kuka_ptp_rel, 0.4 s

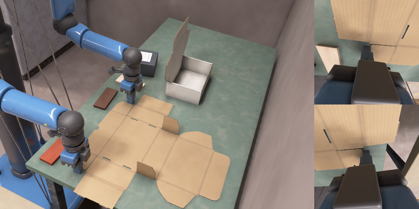R joints 0 -9 99 0 -89 -3, 378 -215 12, 1 -1 -100, 7 -100 1, 0. L joints -6 -8 97 0 -89 0, 387 183 12, 1 0 -100, -11 -99 0, 0. Torso joints 774. Base. Camera 777 -708 888, -21 71 -67, 92 37 9

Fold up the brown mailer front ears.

R: PTP_REL {A1 -0.23, A2 -4.11, A3 4.11, A4 1.08, A5 6.33, A6 0.25}
R: GRIP(0.3)
L: PTP_REL {A1 -0.44, A2 -4.14, A3 4.47, A4 0.70, A5 6.16, A6 0.53}
